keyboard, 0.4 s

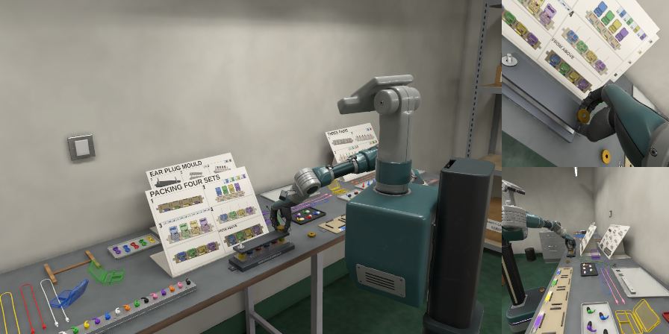R 86 587 1233, -1 100 -1, -69 0 72, 21, tips 16 28 124, 24 64 125, 6 63 126, -10 43 56, -22 42 51. Base. Camera 668, -1 27 96, 100 5 0

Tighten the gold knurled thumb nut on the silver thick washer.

> r1 e44 j1 x15 thumb -2 1 -1
